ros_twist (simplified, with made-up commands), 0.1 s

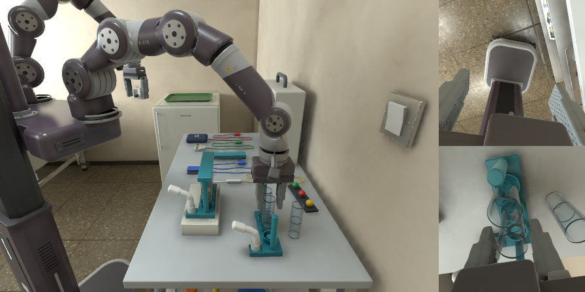R 164 -683 103, 0 1 -100, 52 -86 -1, 40. L 411 46 268, 0 0 -100, 0 -100 0, 94. Base. Camera -334 -841 482, 78 48 -40, 52 -86 -1

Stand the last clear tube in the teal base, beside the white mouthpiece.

right_twist: {linear: {x: 0.037, y: -0.085, z: 0.123}, angular: {x: -0.24, y: 0.12, z: 0.70}}
right_gripper: {position: 0.050}
left_twist: {linear: {x: -0.001, y: 0.004, z: 0.000}, angular: {x: 0.00, y: 0.00, z: 0.00}}
left_gripper: {position: 0.094}
cmd_vel: {linear: {x: 0.000, y: 0.000}, angular: {z: 0.00}}
